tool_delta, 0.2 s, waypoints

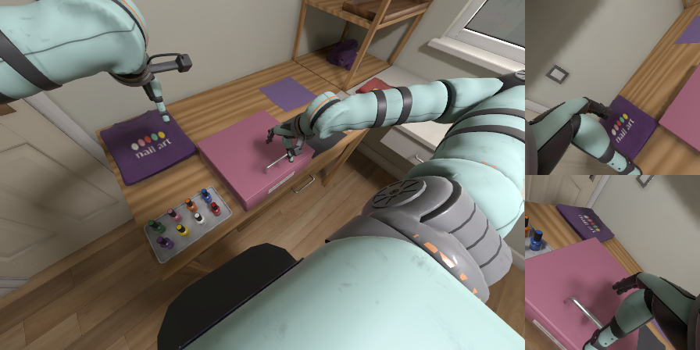R 76 408 353, 3 100 -3, -65 4 76, 81, tips 13 -10 103, 18 89 104, 3 90 105. L -223 274 353, 0 100 0, 52 0 -85, 81, tips 13 10 103, 18 -89 104, 3 -89 105. Base. Head -32 52. Camera 590, 5 84 53, 100 -6 0

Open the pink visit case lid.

R500501513500500500496t500506501i500494501m500493500 L500500500500500500500
